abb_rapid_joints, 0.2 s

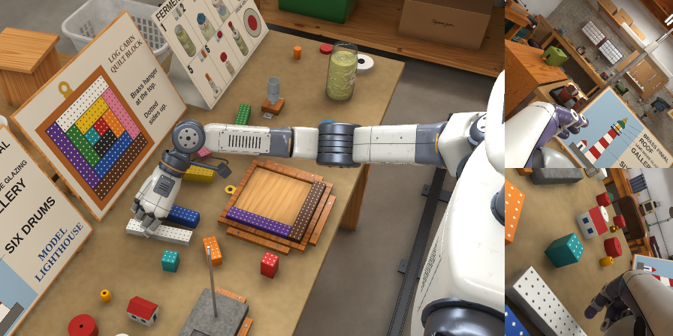R joints 57 12 -43 53 78 -67 -90, 704 -39 37, 41 13 -90, -18 98 6, 23, tips 15 21 124, 15 73 125, 6 43 74, -10 40 66, -22 39 59. L joints -5 19 51 124 80 -63 49, 453 421 257, 65 -76 -6, -76 -65 -3, 96, tips 15 12 123, 21 -106 124, 4 -106 125, -13 -107 122, -28 -104 102. Torso joints 660. Base. Camera 197 569 1043, 27 -62 -74, -92 -39 0
T_ROB_R: MoveAbsJ [57.2,12.2,-42.6,53.3,77.6,-66.5,-89.7], vmax, fine, tool0;
T_ROB_R: g_MoveTo 22.6;
T_ROB_R: Set_thumb [15.1,20.7,124.3];
T_ROB_R: Set_index [15.4,73.1,125.2];
T_ROB_R: Set_middle [5.8,43.4,74.2];
T_ROB_R: Set_ring [-9.8,40.0,66.0];
T_ROB_R: Set_little [-21.6,39.0,59.3];
T_ROB_L: MoveAbsJ [-4.9,19.0,51.2,123.6,80.0,-63.0,48.7], vmax, fine, tool0;
T_ROB_L: g_MoveTo 96.0;
T_ROB_L: Set_thumb [15.0,12.0,123.1];
T_ROB_L: Set_index [21.1,-105.6,124.2];
T_ROB_L: Set_middle [4.0,-106.2,125.3];
T_ROB_L: Set_ring [-12.6,-106.9,121.5];
T_ROB_L: Set_little [-28.1,-104.4,102.2];
Set_torso [659.7];
Set_base [0.0,0.0,0.0];

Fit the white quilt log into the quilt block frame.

T_ROB_R: MoveAbsJ [56.8,12.2,-42.4,52.8,77.7,-66.2,-90.5], vmax, fine, tool0;
T_ROB_R: g_MoveTo 23.0;
T_ROB_R: Set_thumb [15.3,20.8,124.2];
T_ROB_R: Set_index [15.4,72.5,125.1];
T_ROB_R: Set_middle [5.7,43.9,73.7];
T_ROB_R: Set_ring [-9.9,39.9,65.9];
T_ROB_R: Set_little [-21.4,39.0,59.3];
